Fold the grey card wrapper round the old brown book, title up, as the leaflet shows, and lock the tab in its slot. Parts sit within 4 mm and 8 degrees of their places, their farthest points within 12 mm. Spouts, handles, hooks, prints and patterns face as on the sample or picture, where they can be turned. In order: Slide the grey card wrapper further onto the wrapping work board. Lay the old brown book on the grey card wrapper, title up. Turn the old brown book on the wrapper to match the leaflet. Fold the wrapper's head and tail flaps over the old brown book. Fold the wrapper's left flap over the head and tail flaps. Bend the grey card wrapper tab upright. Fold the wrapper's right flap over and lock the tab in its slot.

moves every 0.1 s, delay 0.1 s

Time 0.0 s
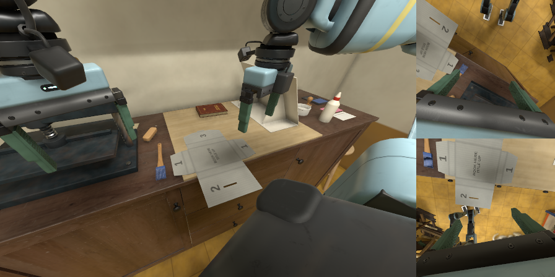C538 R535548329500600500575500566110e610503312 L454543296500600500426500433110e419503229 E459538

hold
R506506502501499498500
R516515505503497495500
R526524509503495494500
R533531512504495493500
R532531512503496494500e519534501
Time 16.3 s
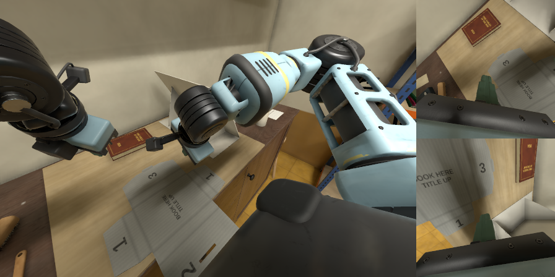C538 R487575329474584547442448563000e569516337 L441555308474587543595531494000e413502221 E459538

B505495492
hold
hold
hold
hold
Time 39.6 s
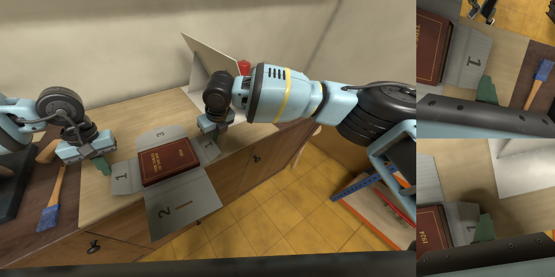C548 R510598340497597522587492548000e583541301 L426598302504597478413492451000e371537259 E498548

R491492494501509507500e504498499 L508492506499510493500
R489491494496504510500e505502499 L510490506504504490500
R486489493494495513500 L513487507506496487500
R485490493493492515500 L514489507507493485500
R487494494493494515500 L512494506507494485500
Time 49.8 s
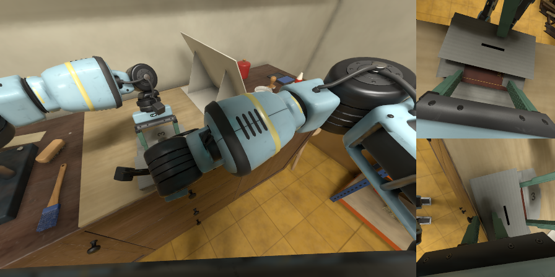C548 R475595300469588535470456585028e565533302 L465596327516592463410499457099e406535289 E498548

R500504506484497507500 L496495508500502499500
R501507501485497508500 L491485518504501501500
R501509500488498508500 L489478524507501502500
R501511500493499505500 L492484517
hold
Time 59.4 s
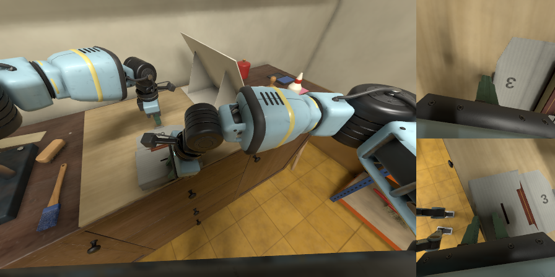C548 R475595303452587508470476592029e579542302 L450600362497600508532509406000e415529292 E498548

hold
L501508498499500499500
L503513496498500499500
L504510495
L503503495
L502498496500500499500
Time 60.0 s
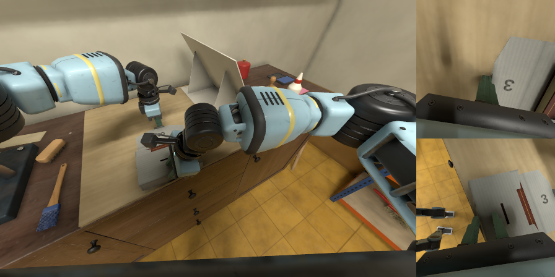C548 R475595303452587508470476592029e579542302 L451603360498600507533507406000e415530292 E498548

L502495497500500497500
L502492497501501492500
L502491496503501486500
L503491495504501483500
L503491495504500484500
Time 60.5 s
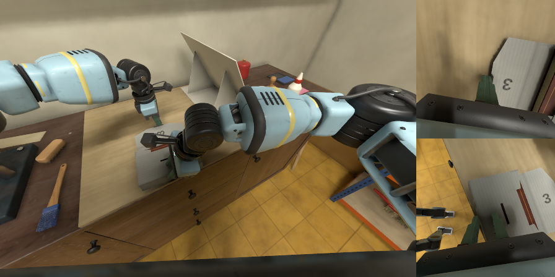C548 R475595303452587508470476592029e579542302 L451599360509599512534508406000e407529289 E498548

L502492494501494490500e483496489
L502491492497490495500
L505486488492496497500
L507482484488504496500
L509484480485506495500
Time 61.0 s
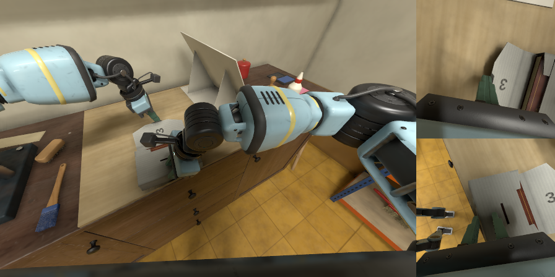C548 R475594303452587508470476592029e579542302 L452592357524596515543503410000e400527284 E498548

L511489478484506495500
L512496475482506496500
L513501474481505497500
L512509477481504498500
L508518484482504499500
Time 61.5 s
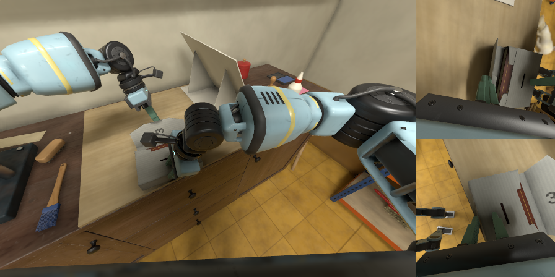C548 R475594303452587508470475592029e579542302 L458586345532593484533473410000e404528287 E498548

L503526495484503500500
L499529504487502500500
L497525508491501499500
L496517509495501499520
L497506508498501499500
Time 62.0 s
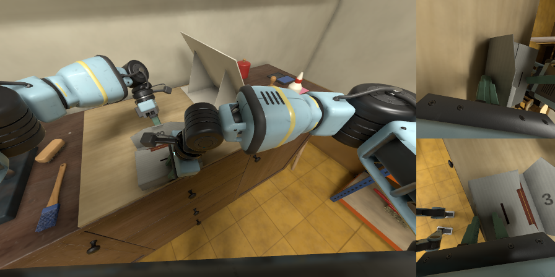C548 R475594303452587508470476592029e578542302 L460598342532585458529450419000e416539294 E498548

L499499505499500500536
L502494498
L505492492501500499518
L509490484503500494500
L512488476505500490500e459486484
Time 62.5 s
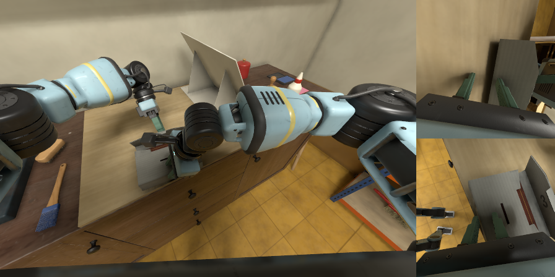C548 R475594303452587508470476592029e579542302 L460597342533584456528447420049e418540294 E498548

L510489470506500492500
L507493469507499497500
L505498476509497502500
L505501485511496504500
L502502496508497503500
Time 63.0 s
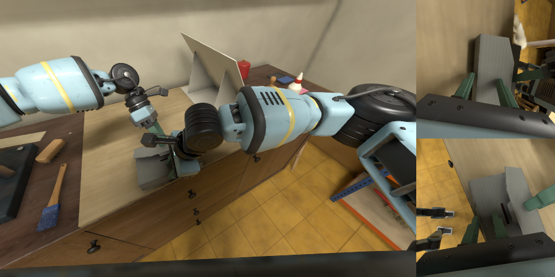C548 R475595303452587508470476592029e579542302 L465593328540586469525457413050e398533285 E498548

L499501503
L498501505
hold
hold
hold
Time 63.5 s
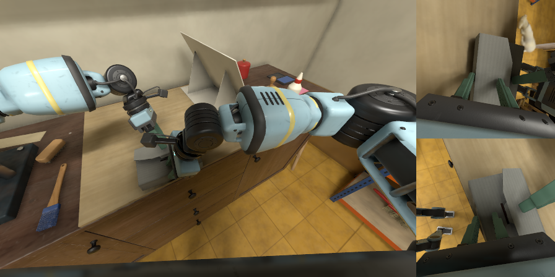C548 R475595303452587508470476592029e579542302 L465593327539589476528464411050e395531283 E498548

hold
L499503503
L498504505
hold
hold
hold
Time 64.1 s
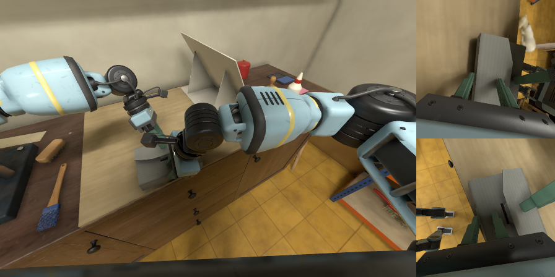C548 R475595303452587508470475592029e579542302 L465594328539589476528463411050e396532283 E498548

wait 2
L500502501507498503500
L500503502512497505500
L500503502510497504500
L500504501506498503500
L502503498503499502500
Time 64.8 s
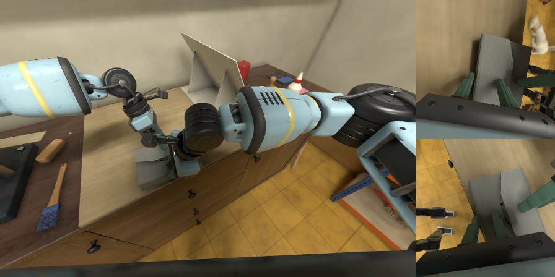C548 R475595303452587508470475592029e579542302 L465594329535593488533476409050e394529281 E498548

L503503496502499501500
L501505498504499501500
L500507499505498502500
L500511500504498502500
L500512500
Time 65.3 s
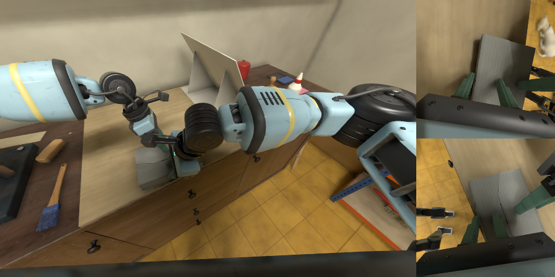C548 R475595303452587508470475592029e579542302 L466595328532595496536484408049e392527280 E498548

L499506503499501500500
L497497507497501500510e505497503
L495487512497501499500
L495480513497501499500
L496486508498501499500
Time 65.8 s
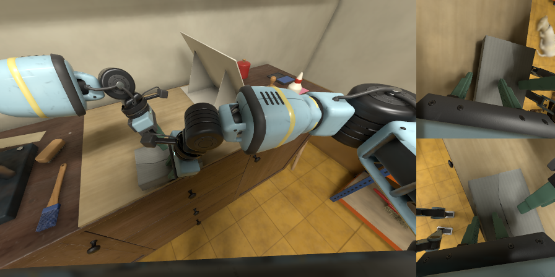C548 R475595303452587508470475592029e578542302 L465592330532594494536482408060e393526280 E498548

hold
hold
L500501502
hold
hold
R503499500 L500493501
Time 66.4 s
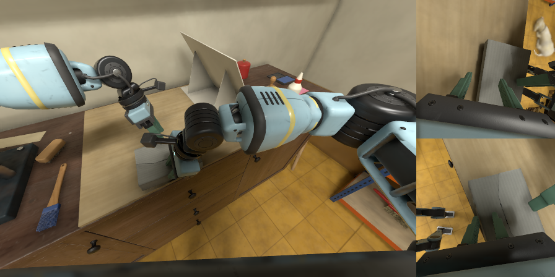C548 R475595303452587508470475592029e579542302 L464588332533594492535480408060e394525281 E498548

R507486499e504486499 L500485502
R514469496 L500477504
R521457493500500499540 L500473505500500500520
R527456492500500499540 L500471508
R530459492499499500540 L500472511
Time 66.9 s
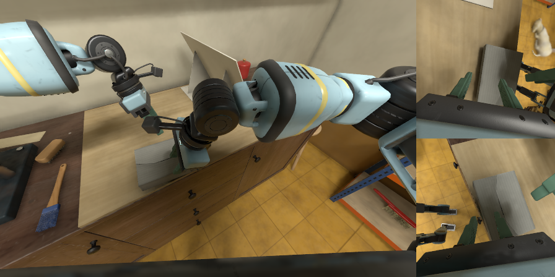C548 R482581301454589507470477593045e584535301 L464578333533594492535480408066e395522280 E498548

R532462492499499500528 L500474514
R532465491e531481486 L500476515
R529470492e526484487 L500480513e513489504
R523478494 L499486511e511490503
R512488497 L500491507e507495503
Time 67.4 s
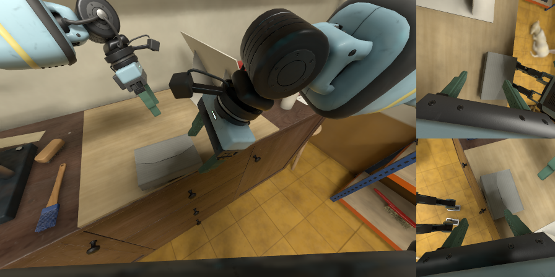C548 R499562297454588506470478593080e599525294 L463565340533594492535480408080e401517282 E498548

Le502503503
R499500500
L499501500
hold
hold
L500500500
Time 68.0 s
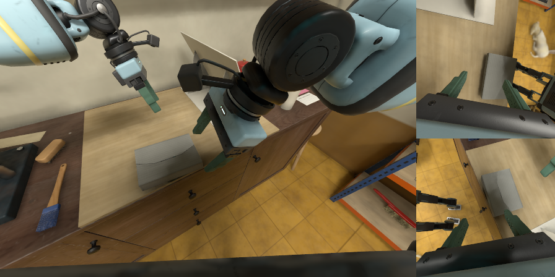C548 R501560296454589506470478593080e602524293 L463564342533594492535480408080e402517282 E498548

R501500499
R501500499
hold
hold
hold
hold
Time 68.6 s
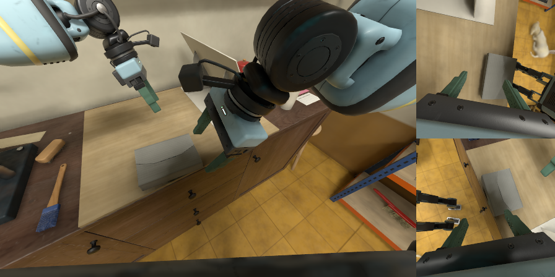C548 R501560296454589506470478593080e602524293 L463564342533594492535480408080e402517282 E498548

hold
hold
hold
hold
hold
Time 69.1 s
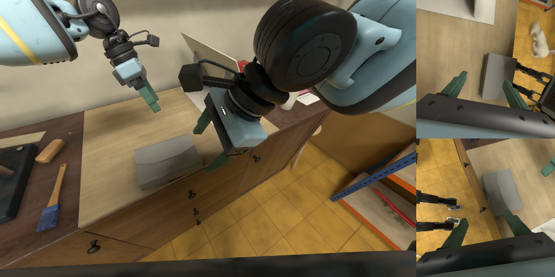C548 R501560296454589506470478593080e602524293 L463564342533594492535480408080e402517282 E498548

done
